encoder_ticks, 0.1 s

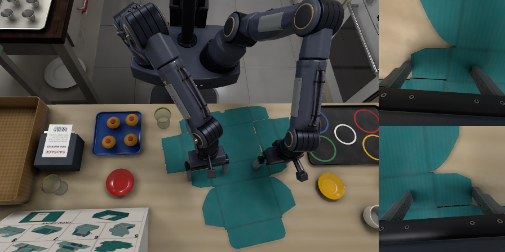R joints -36 59 -7 74 -22 42 32, 569 92 17, 29 10 -95, 23 -97 -3, 110. L joints 8 36 -5 86 -18 54 11, 518 321 14, 1 -3 -100, 23 -97 4, 110. Torso joints 480. Base. Camera 780 1 875, -41 3 -91, -4 100 5
1641,2721,1969,2886,1796,2525,2416,110,2144,2459,1989,3029,1845,2665,2172,110,480,0,0,2048

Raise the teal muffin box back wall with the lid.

1645,2721,1996,2891,1795,2520,2374,110,2149,2415,1972,3097,1853,2637,2210,110,480,0,0,2048
